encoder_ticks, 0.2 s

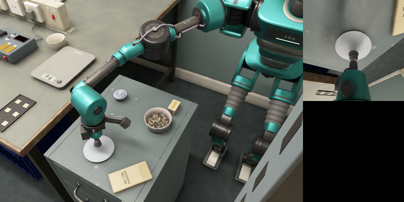R joints 116 39 -103 24 -77 74 -151, 607 -412 30, 7 -3 -100, 70 71 3, 40. Torso joints 317. Camera 893 -50 700, -58 -33 -74, -48 88 -1
3364,2495,873,2323,1176,2889,330,40,317

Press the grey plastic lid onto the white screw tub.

3365,2496,873,2325,1175,2888,332,40,317
